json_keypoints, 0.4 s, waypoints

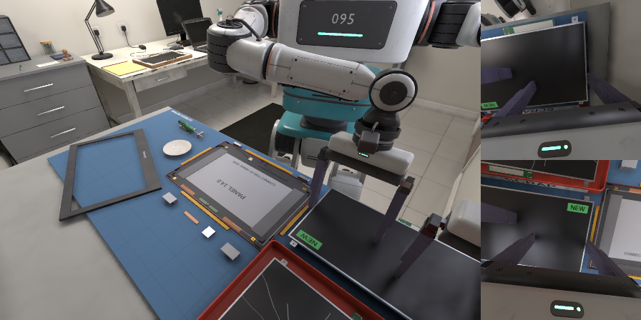R 449 93 41, 20 -4 -98, -36 -93 -4, 128. L 555 254 39, -1 -3 -100, 36 93 -3, 128. Base. Camera 824 28 443, -73 -32 -61, -38 92 -2
{"right": {"points": [424.2, 97.5, 158.3, 475.0, 161.9, 43.7, 422.4, 23.7, 38.2]}, "left": {"points": [556.4, 257.9, 159.0, 581.6, 323.1, 36.6, 528.8, 184.9, 41.5]}, "base": [0.0, 0.0, 0.000]}

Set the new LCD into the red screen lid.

{"right": {"points": [420.6, 88.3, 189.3, 472.1, 153.7, 75.4, 419.9, 15.4, 68.6]}, "left": {"points": [549.3, 239.0, 190.0, 573.7, 302.5, 66.6, 520.7, 164.7, 73.6]}}
